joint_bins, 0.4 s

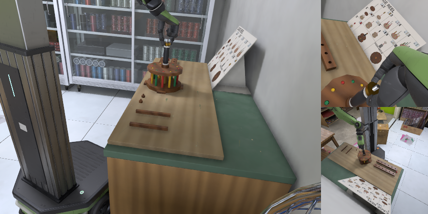R joints -40 53 120 -57 77, 307 -401 964, 2 -3 -100, 83 -56 3, 14, tips 11 25 125, 15 65 126, 7 44 70, -10 41 62. Torso joints 902. Base. Camera -583 -832 1169, 79 39 -48, 47 -88 7

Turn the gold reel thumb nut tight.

128 128 128 128 128 52 120 125 128 134 130 128 128 128 128 128 128 128 128 128 128 128
